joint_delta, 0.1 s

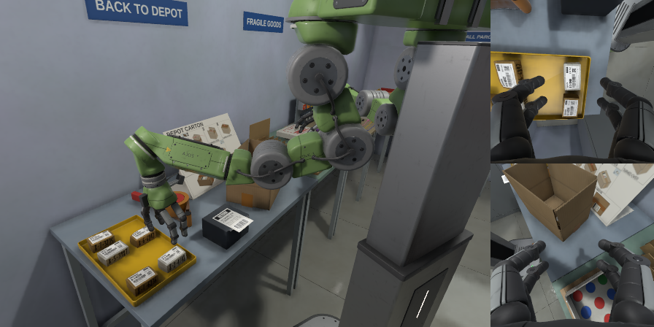R joints 26 21 62 12 98 -139 42, 579 -260 225, 6 71 -70, 100 -9 0, 80, tips 19 -48 147, 18 48 147, -18 48 147, -18 -48 146. L joints 55 -31 87 46 54 -139 21, 282 484 125, -6 -10 -99, -92 -38 9, 85, tips 18 50 147, 18 -50 146, -18 -50 147, -18 51 146. Torso joints 769. Base. Camera -355 609 614, 79 -46 -41, -49 -87 3

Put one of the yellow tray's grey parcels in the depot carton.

R500501498500499501499499t499500500i500500500m500500500r500500501 L512513428522448563453501i500500500m500500500r500501500 B500500500
